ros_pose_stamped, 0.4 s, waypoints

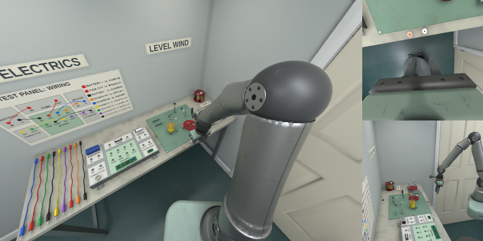R 433 74 118, 10 8 -99, 52 -86 -1, 32. Head 2 45. Camera 14 153 720, 70 3 -71, 4 -100 0
pose: {position: {x: 0.4335, y: 0.0741, z: 0.1182}, orientation: {x: -0.961, y: -0.268, z: -0.060, w: 0.023}}
gripper: {position: 0.0320}
head: {pan: 0.039, tilt: 0.792}

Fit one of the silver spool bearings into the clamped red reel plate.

pose: {position: {x: 0.4827, y: 0.1580, z: 0.0656}, orientation: {x: -0.946, y: -0.314, z: -0.075, w: 0.024}}
